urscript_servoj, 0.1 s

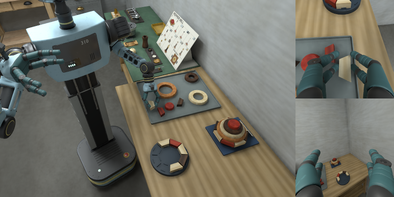R joints 36 36 16 143 -97 78 -72, 397 -153 607, 65 76 -7, 75 -65 -11, 112, tips 19 -66 131, 19 66 131, -19 66 131, -19 -66 131. L joints -54 0 24 135 44 -57 44, 267 297 68, 54 -21 -82, -36 -93 0, 24, tips 19 20 131, 19 -20 131, -19 -21 131, -19 22 131. Torso joints 822. Base. Camera 957 -162 984, -59 36 -72, 54 84 -2
servoj([0.6316, 0.6341, 0.2877, 2.4882, -1.6884, 1.3643, -1.2638]) # right
rq_move(0) # right
set_thumb([0.019, -0.066, 0.131]) # right
set_index([0.019, 0.066, 0.131]) # right
set_middle([-0.019, 0.066, 0.131]) # right
set_ring([-0.019, -0.066, 0.131]) # right
servoj([-0.9428, 0.0079, 0.4148, 2.3543, 0.7697, -0.9973, 0.7695]) # left
rq_move(199) # left
set_thumb([0.019, 0.020, 0.131]) # left
set_index([0.019, -0.020, 0.131]) # left
set_middle([-0.019, -0.021, 0.131]) # left
set_ring([-0.019, 0.022, 0.131]) # left
set_torso([0.822])
set_base([0.000, 0.000, 0.0000])

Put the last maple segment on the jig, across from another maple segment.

servoj([-0.9051, 0.0250, 0.4222, 2.3574, 0.7589, -1.0330, 0.8011]) # left
set_middle([-0.019, -0.017, 0.130]) # left
set_ring([-0.019, 0.017, 0.130]) # left
set_base([0.000, 0.000, 0.0001])
